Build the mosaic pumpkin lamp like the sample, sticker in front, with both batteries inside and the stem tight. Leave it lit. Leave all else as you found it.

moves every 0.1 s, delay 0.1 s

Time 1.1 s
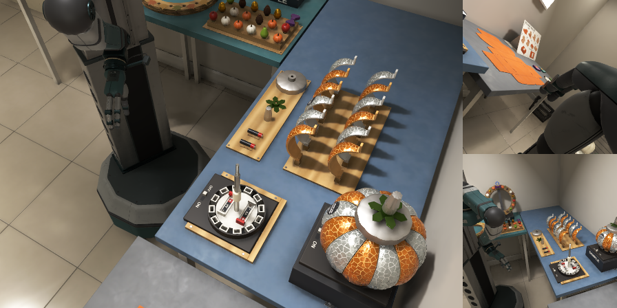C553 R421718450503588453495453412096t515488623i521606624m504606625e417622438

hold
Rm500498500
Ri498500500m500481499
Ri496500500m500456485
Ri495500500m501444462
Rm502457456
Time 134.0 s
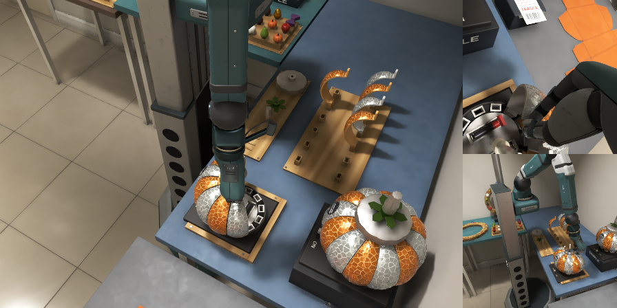C553 R504698374506593535491535407000t515538625i517555625m507545563e500555411

R500500500t502510497i501493498
R500499500t500503499i500498499
R500497500t500499500i500501500
R500496500t500497500i500503500
R500494500t500495500i500505500
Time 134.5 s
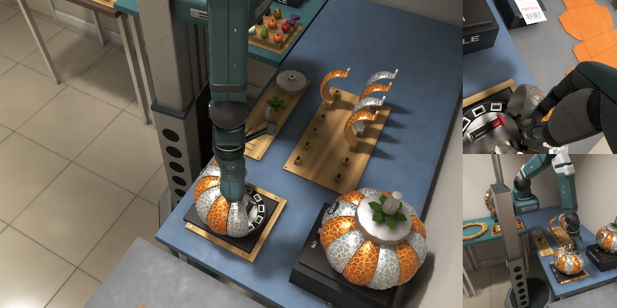C553 R504698374506593535491536407000t515537625i517556625m507545563e500555411

R500492499501500500500t500492499i499508500m500498503
R501487492503497501500t500494499i499505500m500499503
R505483486505491502500t500498499i499502500m500499507
R519487492509477504500m500500504
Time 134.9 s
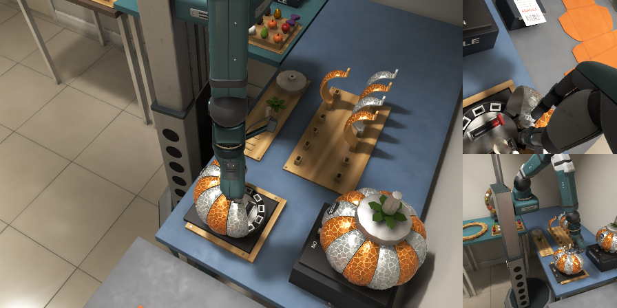C553 R504694372505593537492537408008t515531625i516563625m507544565e500553413

R533495503511463506500
R541500516510455506500m499500502
R543501527509453505500
R543501532508452504500m500500502
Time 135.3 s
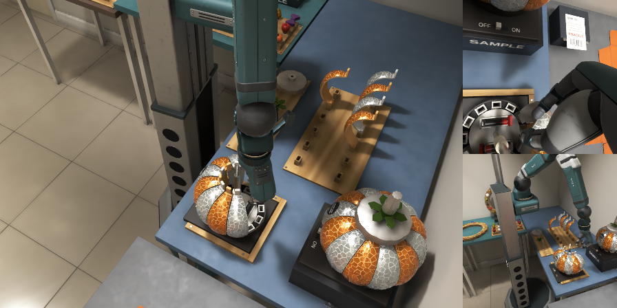C553 R515690373477586545533551421008t515531624i516563625m507544569e509553413

R543502532508451503500m500500502
R542502532508451503500m500500502
R541502532508451502500m500500502
R539502532508451502500m500500502
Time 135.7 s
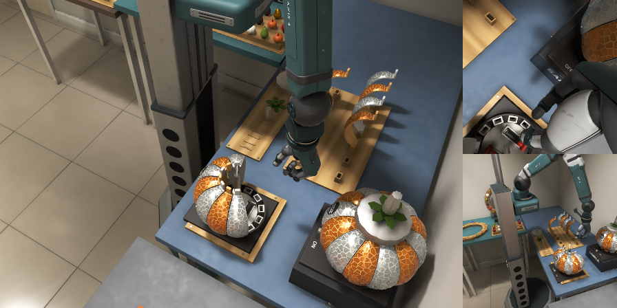C553 R533690386444579525573561470007t515531624i516563625m506543571e525553417

R538502533509451502500m500500502
R536502532509452501500
R535501531509452501500
R535501531510452501500
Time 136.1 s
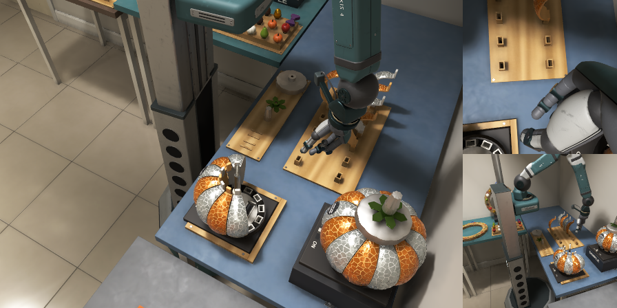C553 R550691399437577488570562535007t515531624i516563625m506543574e541554424

R535501530511452501500
R534501529512452500500
R534500529513452500500
R535500529514453500500
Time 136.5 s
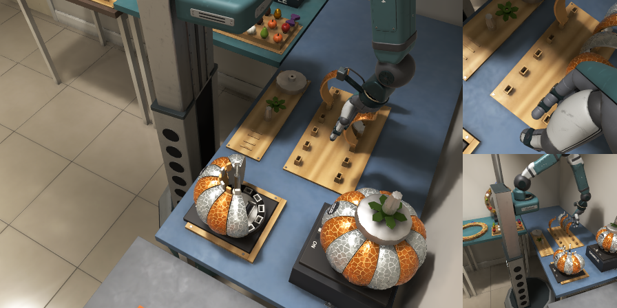C553 R567692412457581460524553582007t515531624i516563625m506543574e555557435

R537500528515453500500
R538498529516453501500
R538495529517455501500
R535492526517459502500
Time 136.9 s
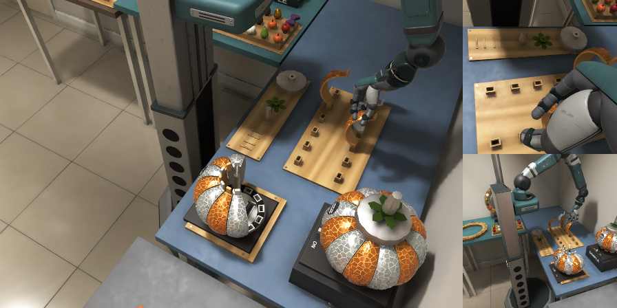C553 R585691426487590459460533586007t515531624i516563625m506543574e566560446

R531491523516465502500
R521500515511478501500
R511509507505489500500
R503509502502496500500
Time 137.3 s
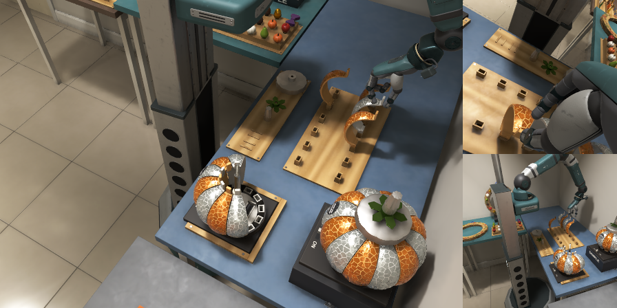C553 R599689437501597477421515560007t515531624i516563625m506543574e572565454

R500503499
R499500499500500500500
hold
R500501499
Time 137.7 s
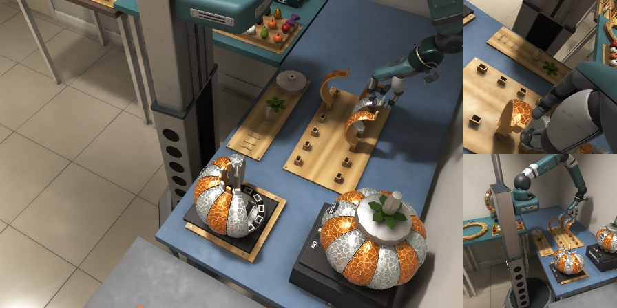C553 R600692437502598480419513557007t515531624i516563625m506543574e573567454

R500508498
R499515497
R498516497500501500500
R498515498
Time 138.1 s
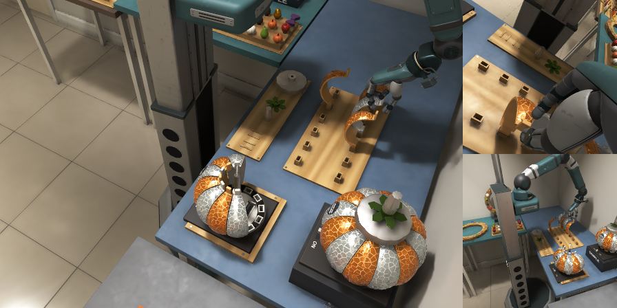C553 R600696437502598480419513558007t515531624i516563625m506543574e574570453

R499509499
hold
hold
Rt500504500i500497500
hold
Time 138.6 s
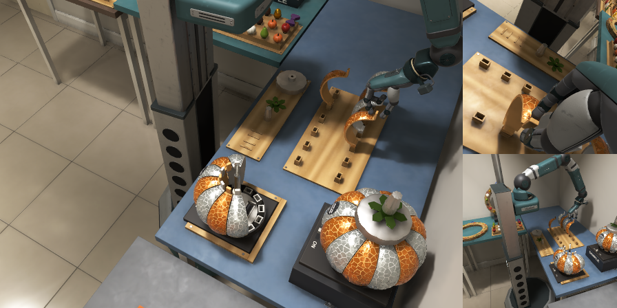C553 R599699436501598480420513558007t515531624i516563625m506543574e575573452

Rt500504500i500496500
Rt500504500i500496500
Rt500504500i500496500
Rt500504500i501496500
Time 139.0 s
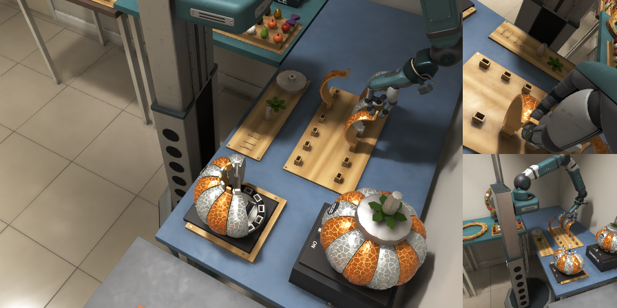C553 R599699436501598480420513558000t515536624i516558625m506543574e575573452

Rt500504500i501496500
Rt500501500i500499500
Rt500504498i500496498m500500499
Rt501508497i501492497m500500497
Rt501510496i502491496
Rm500500497
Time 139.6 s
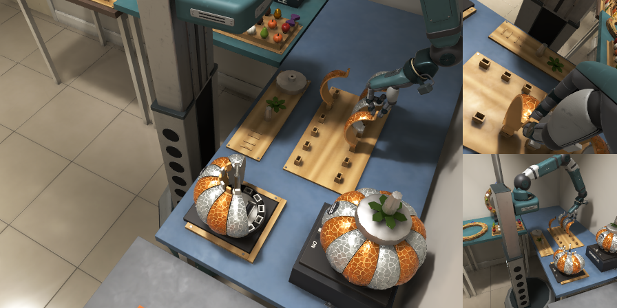C553 R599699436501598480420513558000t515538624i516555625m506543572e575573452

Ri501491497m500500497
Rm500500497
Rm500500497
R500498500
R501493499m500500497
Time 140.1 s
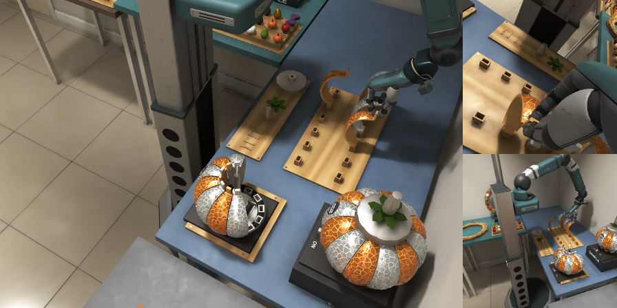C553 R599699436501598480420513558000t515539624i516555625m506544568e575573452

R502488499
R497488502
R491490505m500500497
R488491506
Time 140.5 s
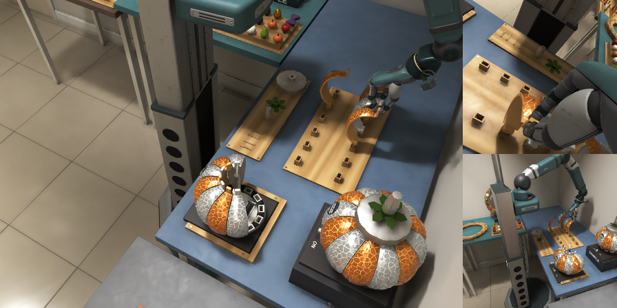C553 R599695436502598480420513558000t515539624i516555625m507544566e574570453

R487490506
R486485501497506500500m500501499
R485479493493514500500
R481476482489525500500
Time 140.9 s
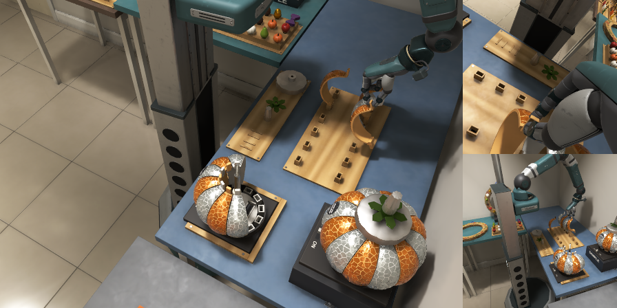C553 R594690438501597477422515561000t516540623i516556625m507544563e571563454

R477475473485536500500
R475479466482544500500
R474484463482548500500
R474489463483549500500
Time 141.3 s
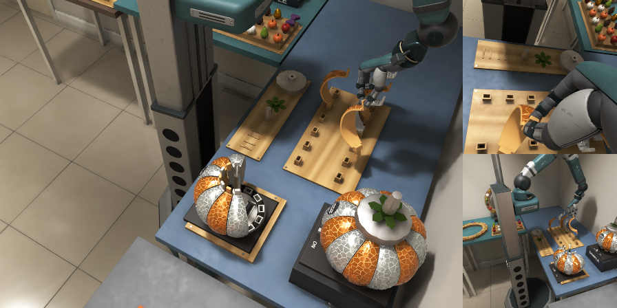C553 R583680426485590460460532586000t516540623i516556625m507545563e561552448

R475493463484549500500
R475496462486549500500
R474498462487549500500
R475499461487549500500
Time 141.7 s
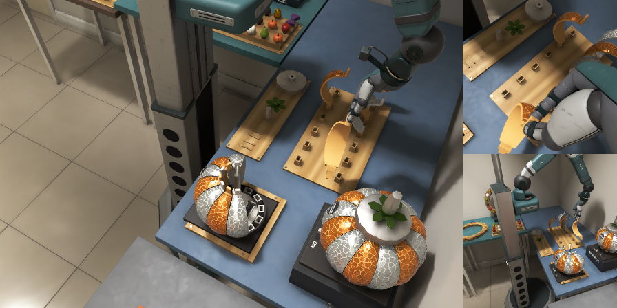C553 R570676409454580462526553581000t516540623i516556625m507545563e550548438

R475498461488549499500
R474498460489550499500
R473498460490549499500
R471498459490550498500
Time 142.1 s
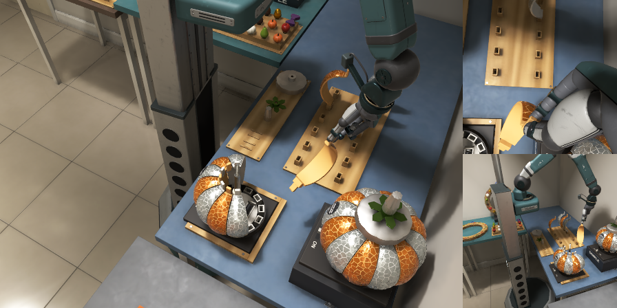C553 R557675392436576492571563530000t515540623i516556625m507545563e539548429

R470498458490550498500
R469501457491549497500
R470506455491546496500
R471512453491541496500t501507498i502490496
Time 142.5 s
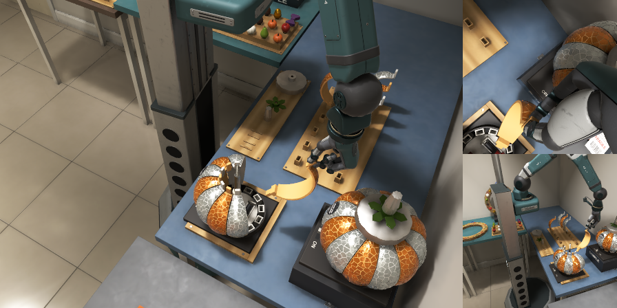C553 R544675375446579528571561464000t515540623i516556625m507545563e527549421

R473517454491535495500
R477521462492527496500
R482523471493519497500
R487520484495512498500
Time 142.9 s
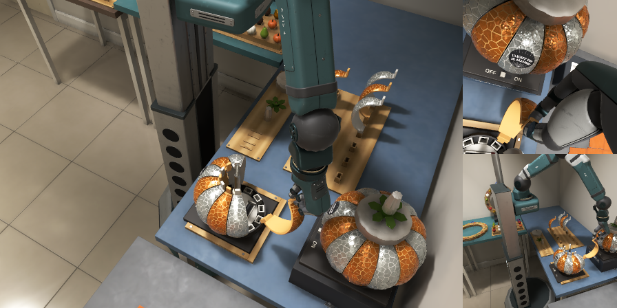C553 R533682356471586541543550425000t515538624i517555625m507545563e518557412

R492516495497506499500
R496510500
R499504502
R500501502
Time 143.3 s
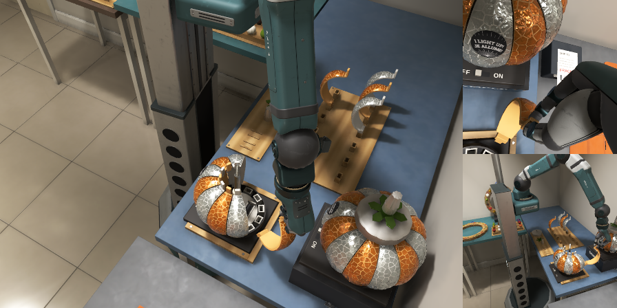C553 R529689352479589541534546418000t515538624i517555625m507545563e516562409

hold
hold
R497500504
R494502508
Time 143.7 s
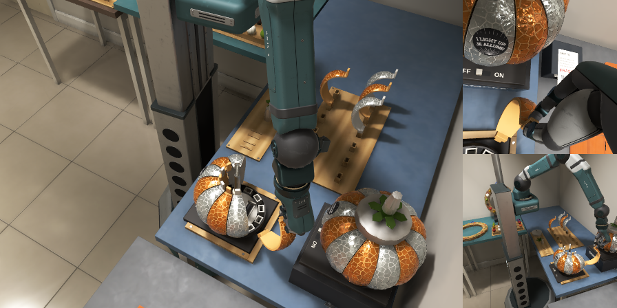C553 R529690352478589540535546418000t515538624i517555625m507545563e516562409

R492504512501501500500
R490505514
R491505512501501500500
R494505508
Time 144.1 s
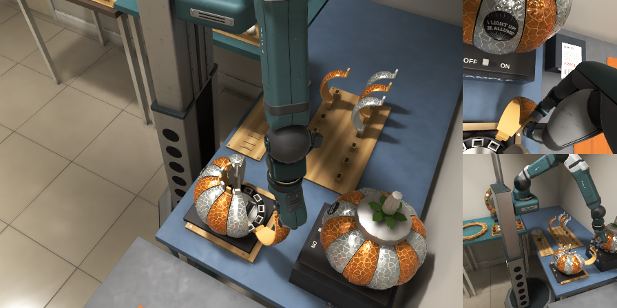C553 R526691357478589541534546418000t515538624i517555625m507545563e514560409

R497503504501500500500
R499501501
hold
hold
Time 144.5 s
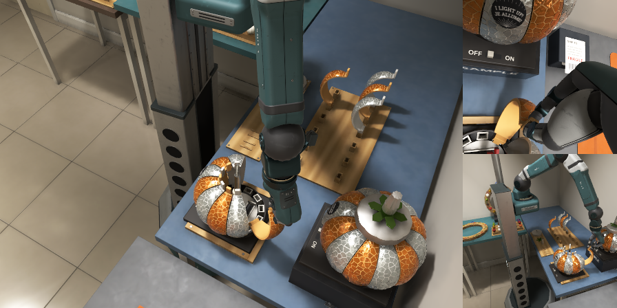C553 R524693359478588542533547418000t515538624i517555625m507545563e514560409

R499500500t502509497i501492497
R499501499
R499503498
R499504499
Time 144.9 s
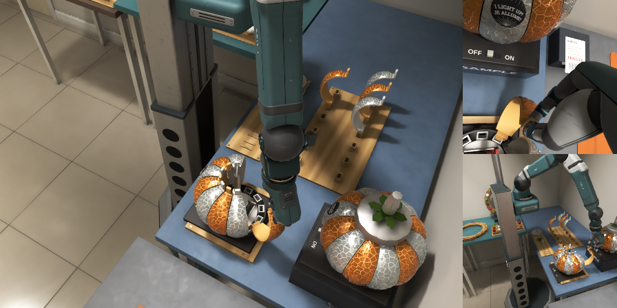C553 R524693359478588542533547418000t516539624i517555625m507545563e513561409

R499505500
R499506500
R500504500
hold
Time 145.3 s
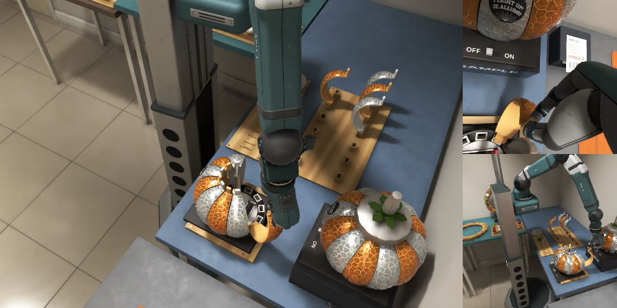C553 R523695359478588542533547418000t516539624i516555625m507545563e513562408

hold
hold
R500497501500500500500
R500494500
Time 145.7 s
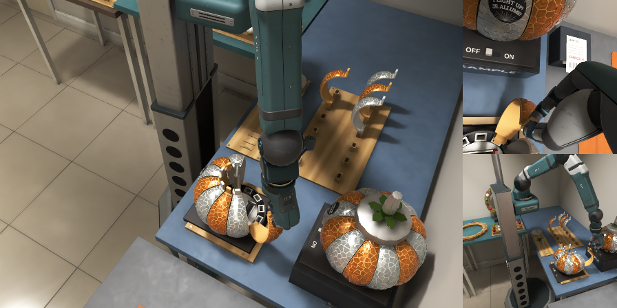C553 R523695359478588542533547418000t516539624i516555625m507545563e513562408

R500493499
R500494499
hold
R501499499
